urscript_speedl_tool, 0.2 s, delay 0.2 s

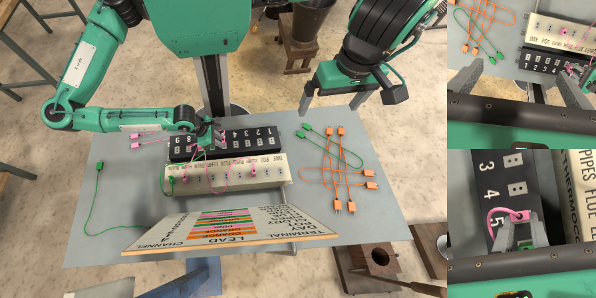R -60 735 394, 51 86 3, 6 0 -100, 24. L 215 402 295, 0 100 0, -100 0 -9, 110. Camera 818, -6 90 44, 100 7 0

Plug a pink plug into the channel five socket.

speedl(in_tool([-0.025, 0.000, 0.035, 0.00, 0.00, 0.00]), a=5) # right
rq_move(255) # right
speedl(in_tool([0.000, 0.000, 0.000, 0.00, 0.00, 0.00]), a=5) # left
rq_move(0) # left
